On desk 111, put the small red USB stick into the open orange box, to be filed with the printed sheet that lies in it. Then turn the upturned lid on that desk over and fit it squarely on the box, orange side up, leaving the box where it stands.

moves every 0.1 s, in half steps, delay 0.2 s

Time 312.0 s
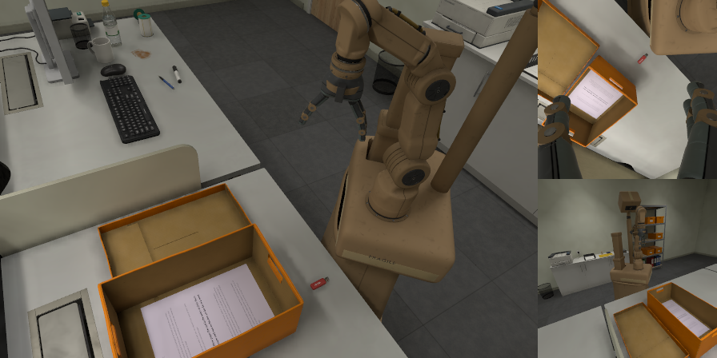C546 R537616400500600500596500472106t500437622i510562623m490562623e580591406

R499500498
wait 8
R497502497501498498500
R498512493501486496500t500506500i500494500m500494500
R497524489502470494500t500512500i500489500m500489500
R496538482500456492500t500511500i500489500m500489500
R495552478500444492500t500510499i500490499m500490499
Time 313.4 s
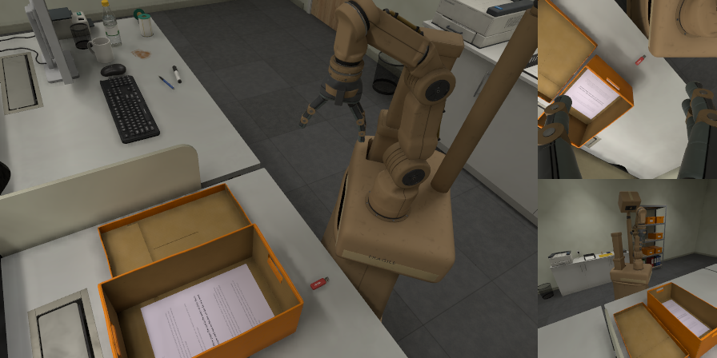C546 R537619399503600501599498483100t500442623i510557624m490557624e580591406

R494562476498440491500t500507500i500490499m500490499
R496566474498440493500t500506499i500489495m500489495
R499570473497440495500t500505500i500488491m500488491
R499574471497440497500t500506497i500487487m500487487
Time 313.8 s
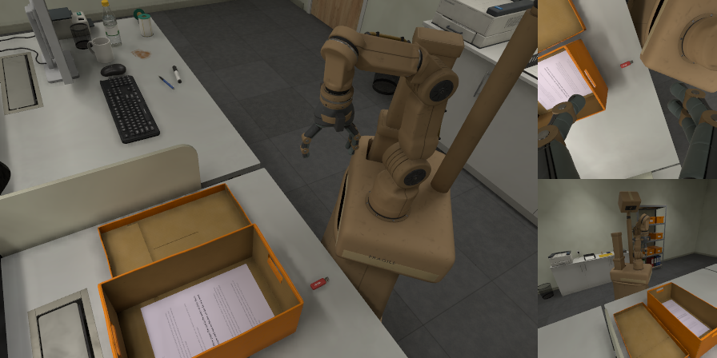C546 R537630395509600502597491522078t500452622i510545623m490545623e581591405

R499580471497440497500t500507494i500489490m500489490
R501582471496438499500t500508491i500490494m500490494
R503584472494438500500t500510489i500491498m500491498
R503586472494440500500t500510491i500494499m500494499
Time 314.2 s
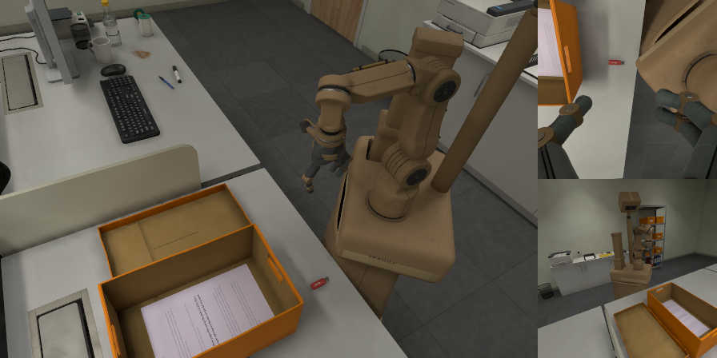C546 R537650388510599505572489568052t500462617i510528610m490528610e581591404

R505588472494440500500t500508495i500496500m500496500
R507588473493438502500t500507498
R509590475493438502500t500506500
R511592474493438502500t500506500
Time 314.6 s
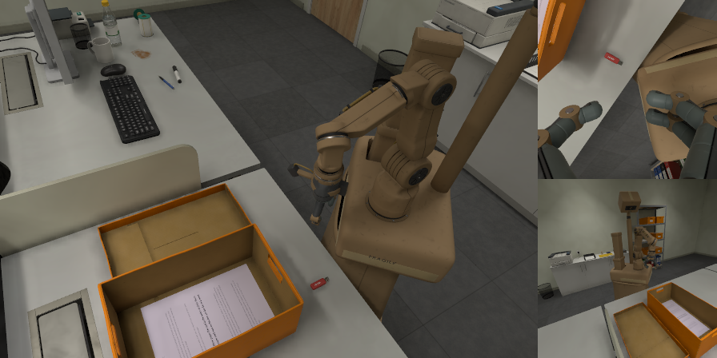C546 R539667383509600505539492592036t500472608i510522609m490522609e579591403

R511592474493438504500
R513594474493440504500t500502500
R512600476492440506500
R512604478492440506500
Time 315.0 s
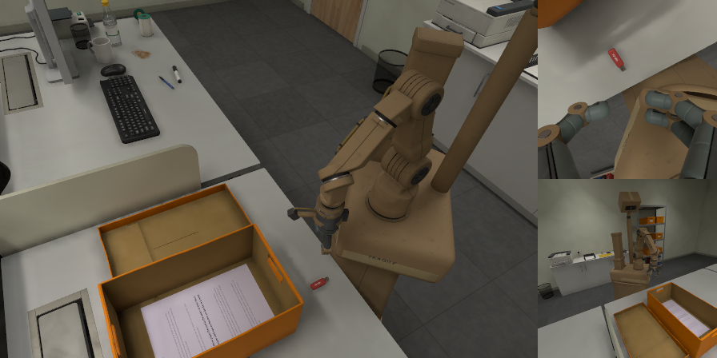C546 R542688377505600503493497600029t500478608i510522609m490522609e572594397

R513600483495452505500
R509592490497468503500
R503574495
R499554498
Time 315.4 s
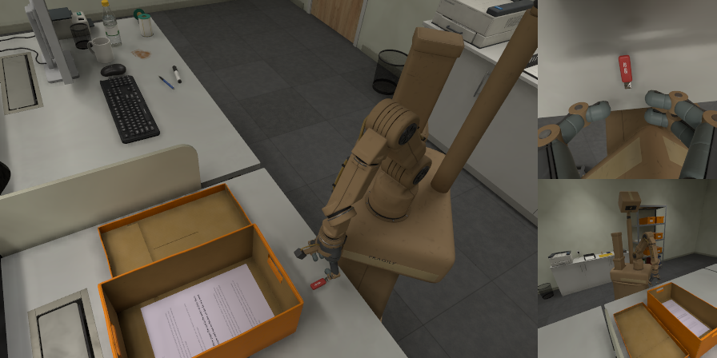C546 R545711373501600501456500590029t500478609i510522609m490522609e560602385

R496528499
R498508499
hold
hold
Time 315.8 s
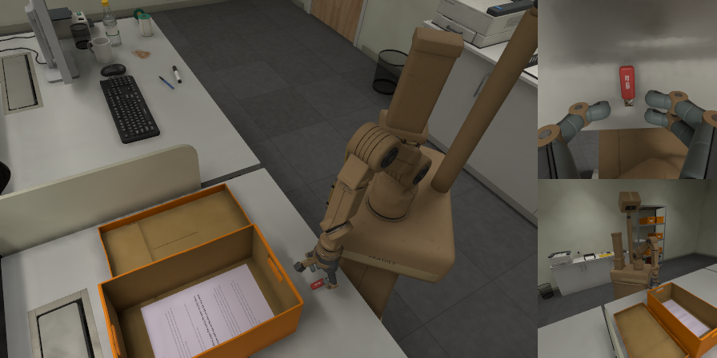C546 R545720373501600500452500588029t500478609i510522609m490522609e553611379

hold
hold
R497500497
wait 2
R498500499
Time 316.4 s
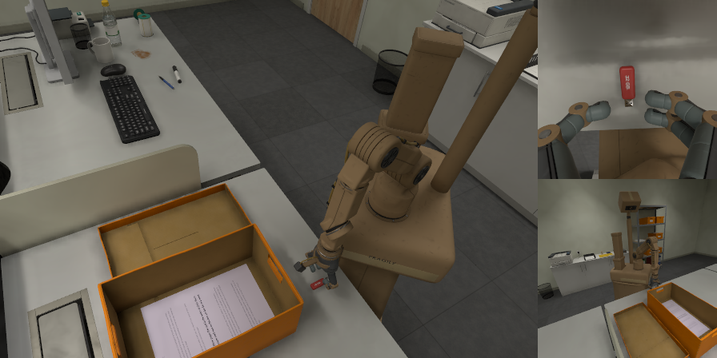C546 R545720372500600500452500588029t500478609i510522609m490522609e553611379

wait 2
R502532501
R504562501
R504556501
R502538501
